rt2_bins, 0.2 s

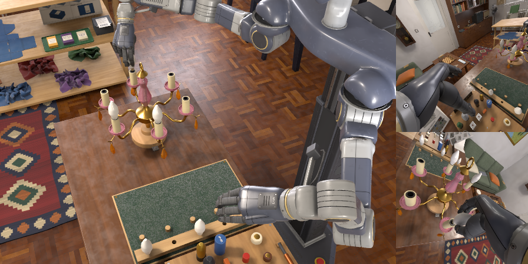R 457 -547 261, -1 -1 -100, 52 85 -2, 28, tips 14 25 124, 24 68 125, 6 69 125, -10 43 56, -22 42 51. L 486 308 432, -7 -41 -91, -85 50 -16, 96, tips 15 12 123, 21 -106 124, 4 -106 125, -13 -107 122, -28 -104 102. Base. Camera 830 738 1217, -32 -62 -72, -89 45 0

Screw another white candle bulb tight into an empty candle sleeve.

0 129 128 125 128 128 128 221 128 128 128 128 128 128 128 128 128 128 128 128 128 128 128 128 128 128 128 128 128 0 128 128 128 128 128 128 128 128 128 128 128 128 128 128 128 128 128 128
